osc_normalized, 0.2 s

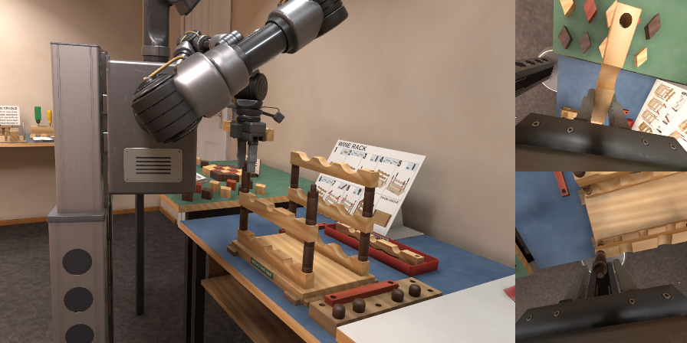R 285 30 241, 0 0 -100, 27 -96 0, 44. L 334 372 307, 0 0 -100, 96 28 0, 24. Base. Camera 44 -1050 439, 24 95 -19, 97 -24 5

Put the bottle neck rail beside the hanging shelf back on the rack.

[0.022, -0.035, 0.160, 0.000, 0.000, 0.000, 0.20, 0.000, 0.000, 0.000, 0.000, 0.000, 0.000, 1.00, 0.000, 0.000, 0.000]
